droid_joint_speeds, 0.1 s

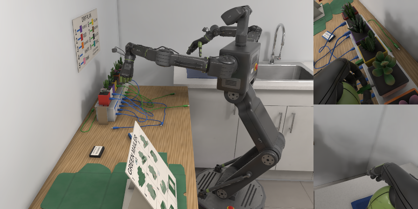R joints -3 99 15 127 -97 55 -111, 431 -299 198, 11 41 -91, 96 -27 0, 96, tips 15 -12 123, 21 106 124, 4 106 125, -13 107 122, -28 104 102. L joints 100 25 -104 49 77 -100 142, 639 321 128, 29 -8 -95, 42 -88 20, 2, tips 18 -34 107, 19 -56 107, 7 -45 63, -10 -43 56, -22 -42 51. Torso joints 433. Base. Camera -402 1703 764, 45 -79 -41, -87 -50 -1

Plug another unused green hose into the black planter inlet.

[-0.02, 0.02, 0.00, 0.00, 0.00, -0.02, 0.01, 0.00, 0.000, 0.000, 0.000, 0.000, 0.000, 0.000, 0.000, 0.000, 0.000, 0.000, 0.000, 0.000, 0.000, 0.000, 0.000, -0.06, 0.01, 0.00, -0.02, -0.03, 0.06, -0.01, 1.00, 0.000, 0.000, 0.000, 0.000, 0.000, 0.000, 0.000, 0.000, 0.000, 0.000, 0.000, 0.000, 0.000, 0.000, 0.000, 0.000, 0.000, 0.000, 0.00]
